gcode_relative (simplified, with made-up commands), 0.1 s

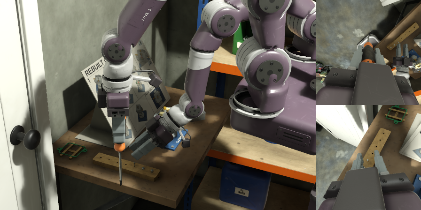R 417 184 72, 53 54 -65, 72 -70 0, 32. L 321 392 280, -1 0 -100, 61 -79 0, 32. Base. Camera -231 1104 852, 46 -74 -48, -84 -54 3

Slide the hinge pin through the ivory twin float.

T1 G91 G1 X-0.2 Y0.8 Z-0.2 A0.0 B0.0 C0.0 S29.5
T2 G91 G1 X0.0 Y0.0 Z0.0 A0.0 B0.0 C0.0 S23.1
